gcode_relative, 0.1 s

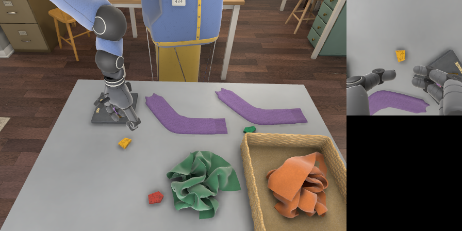R 745 -352 95, 0 1 -100, -80 -60 0, 35, tips 0 -30 158, 15 28 160, -15 28 160. Camera 1331 -263 726, -68 10 -73, 15 99 0

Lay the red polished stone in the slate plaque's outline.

G91 G1 X25.2 Y7.1 Z-0.2 A0.0 B-0.1 C-2.6 S35.1
